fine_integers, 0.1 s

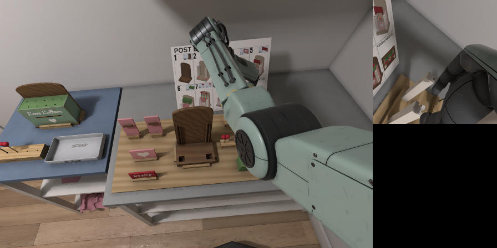R 707 -152 1009, -4 -1 -100, -23 -97 2, 22, tips 19 27 149, 20 84 150, 8 53 90, -13 48 79. Base. Camera 283 143 1506, 56 -12 -82, -28 -96 -5
70654,-15199,100891,31053,-3643,-587,2194,1926,2734,14876,1969,8423,14973,792,5253,8983,-1346,4827,7941,0,0,0

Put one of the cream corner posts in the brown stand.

70635,-15258,100475,31045,-3933,-621,2226,1906,2756,14879,1973,8489,14973,778,5219,8985,-1267,4825,7997,0,0,3
